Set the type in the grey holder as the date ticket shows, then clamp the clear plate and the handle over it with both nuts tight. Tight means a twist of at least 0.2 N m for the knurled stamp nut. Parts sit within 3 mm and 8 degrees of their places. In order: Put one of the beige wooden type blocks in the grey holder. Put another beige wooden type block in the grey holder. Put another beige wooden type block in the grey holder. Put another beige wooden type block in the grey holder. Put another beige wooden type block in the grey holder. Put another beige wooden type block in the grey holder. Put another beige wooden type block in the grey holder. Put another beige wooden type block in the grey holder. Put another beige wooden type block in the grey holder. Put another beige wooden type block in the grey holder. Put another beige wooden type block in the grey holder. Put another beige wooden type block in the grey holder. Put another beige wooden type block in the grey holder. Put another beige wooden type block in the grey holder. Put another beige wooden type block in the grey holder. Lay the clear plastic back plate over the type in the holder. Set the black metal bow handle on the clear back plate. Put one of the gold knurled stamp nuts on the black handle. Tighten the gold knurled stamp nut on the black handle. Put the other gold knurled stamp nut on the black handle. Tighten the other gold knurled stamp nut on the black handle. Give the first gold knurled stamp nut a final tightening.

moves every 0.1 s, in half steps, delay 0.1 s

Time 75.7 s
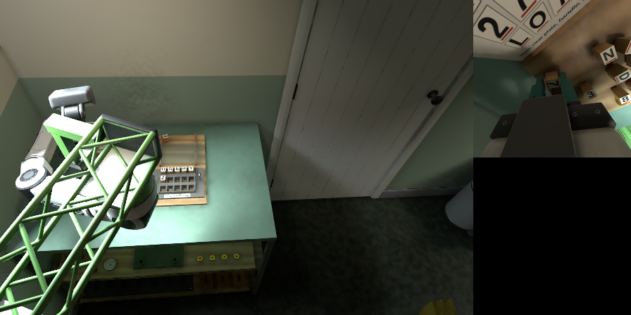C553 R354811473500600500592500462033e357734392

hold
hold
hold
hold
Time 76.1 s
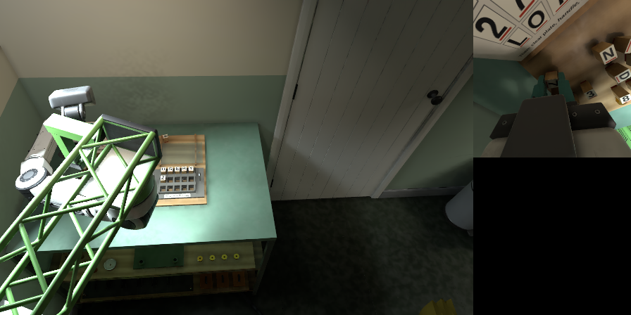C553 R354811473500600500592500461023e357734392

hold
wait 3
R500484500
R502468501
R506452499500498500500
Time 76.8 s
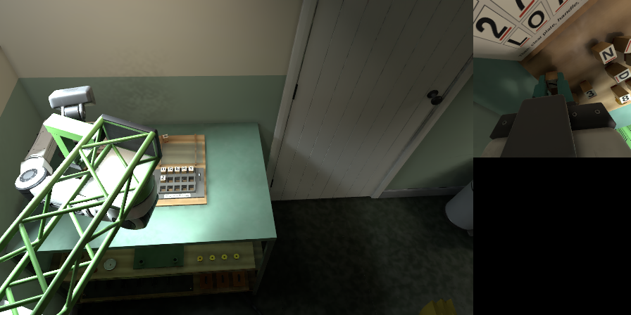C553 R354809473500600500592500461023e356732391

R515444496500494500500e488464497
R538446490500482500500e488468489
R568454485500466500500
R594466479498444499500
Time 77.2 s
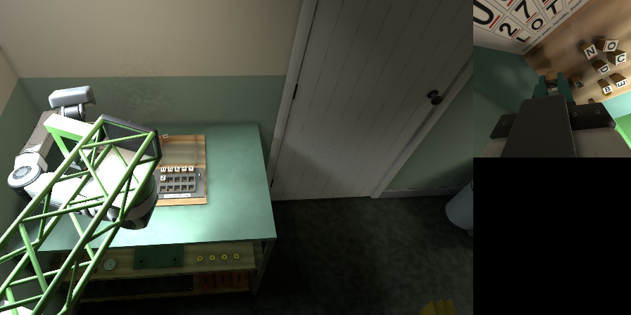C553 R361798471500600501596500471023e354727389

R607474473498428499500
R617482473498420499500e503510502
R620486472498416499500e507510514
R623488472498416499500
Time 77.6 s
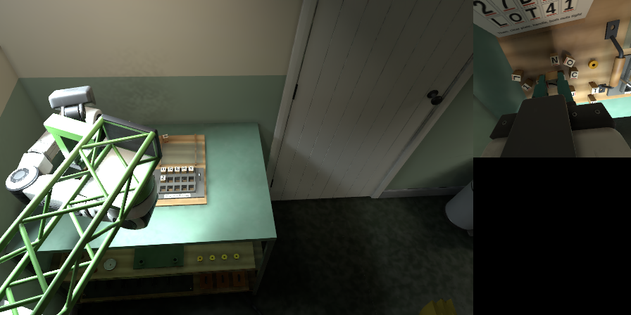C553 R384792466499600500597500523023e355728389

R624488470500416500500
R624488473500414500500
R623488472501414498500e529534543
R623488472501414498500e535532552
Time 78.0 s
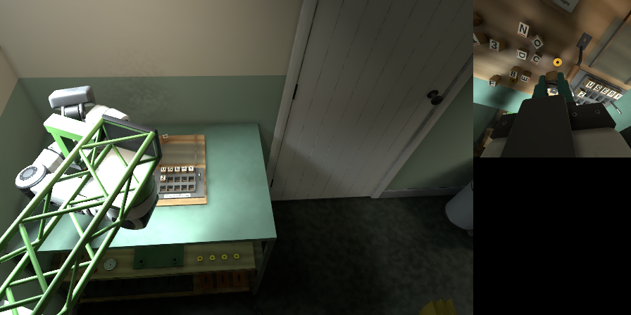C553 R410790460499600500565500576023e359735397

R621490471498416499500e542534560
R614500473498422499500e543518565
R606512475500430500500e543516561
R583528481501448498500e541528542
